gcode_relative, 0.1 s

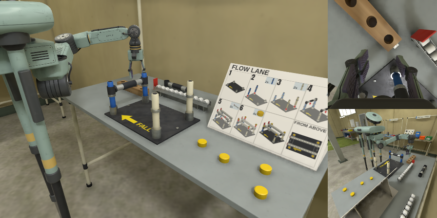R 720 90 134, 0 0 -100, 69 -73 0, 60. Base. Camera -57 -905 485, 64 64 -42, 70 -71 -2

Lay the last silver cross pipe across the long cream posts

M100 (base) 6.4 -13.8 0.1
